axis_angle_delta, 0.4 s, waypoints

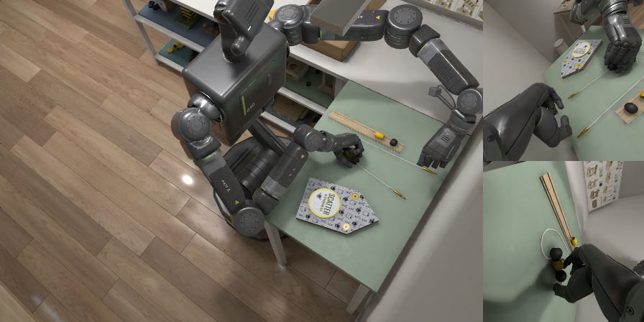R 396 94 16, 61 -4 -79, 6 100 0, 22, tips 15 21 124, 15 73 125, 6 44 70, -10 40 62, -21 39 58. L 584 182 112, 0 0 -100, 6 100 0, 6, tips 18 -32 106, 18 -62 108, 6 -43 74, -10 -41 66, -21 -39 60. Base. Camera 674 -471 1283, -40 23 -89, 73 66 -16

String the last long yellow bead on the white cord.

right position: 0.0 0.2 2.7; rotation: 0.05 -0.64 0.77 0.3; gripper: 2.2; thumb: 0.0 -0.1 0.0; index: 0.0 0.1 0.0; middle: 0.0 0.0 0.3; ring: 0.0 0.0 0.3; little: 0.0 0.0 0.2
left position: -0.6 -1.4 -1.1; gripper: 0.6; thumb: 0.0 0.0 0.0; index: 0.0 0.1 0.0; middle: 0.0 0.0 0.0; ring: 0.0 0.0 -0.1; little: -0.1 0.0 -0.1
base: 0.0 0.0 0.0
